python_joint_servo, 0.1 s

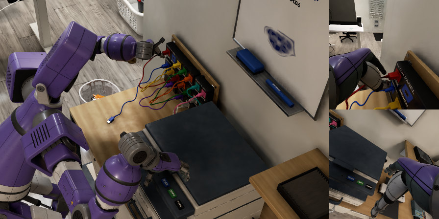R joints 63 87 30 99 -89 115 -172, 340 -481 459, 0 0 -100, 100 0 0, 96, tips 15 -12 123, 21 106 124, 4 106 125, -13 107 122. L joints 106 43 -69 92 26 -106 142, 662 320 244, 64 6 -76, 10 -99 0, 10, tips 15 -29 124, 15 -64 126, 6 -44 71, -10 -40 65. Torso joints 363. Base. Camera -61 -1308 1675, 30 64 -71, 92 -38 4
right.servo_j([1.098, 1.525, 0.521, 1.723, -1.549, 2.003, -2.998])
right.gripper.move(0.096)
right.move_thumb(0.015, -0.012, 0.123)
right.move_index(0.021, 0.106, 0.124)
right.move_middle(0.004, 0.106, 0.125)
right.move_ring(-0.013, 0.107, 0.122)
left.servo_j([1.855, 0.752, -1.198, 1.608, 0.447, -1.842, 2.483])
left.gripper.move(0.010)
left.move_thumb(0.015, -0.029, 0.124)
left.move_index(0.015, -0.064, 0.126)
left.move_middle(0.006, -0.044, 0.071)
left.move_ring(-0.010, -0.040, 0.065)
torso.move(0.363)
base.move(0.000, 0.000, 0.000)

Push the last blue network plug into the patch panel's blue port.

left.servo_j([1.853, 0.752, -1.198, 1.608, 0.446, -1.842, 2.484])
left.move_middle(0.006, -0.044, 0.074)
left.move_ring(-0.010, -0.040, 0.066)
